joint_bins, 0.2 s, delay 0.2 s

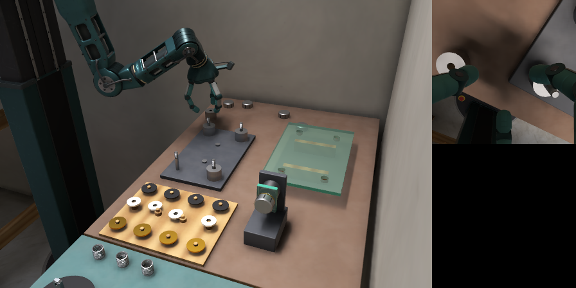R joints -14 8 115 39 -100 117, 421 155 81, 13 2 -99, -1 -100 -2, 62, tips 0 -39 152, 34 20 152, -34 20 152. Torso joints 744. Base. Camera 872 -921 619, -32 80 -51, 93 35 -3

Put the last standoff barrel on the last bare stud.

115 134 115 127 128 129 107 128 128 128 128 128 128 128 128 128 128 128 128 128
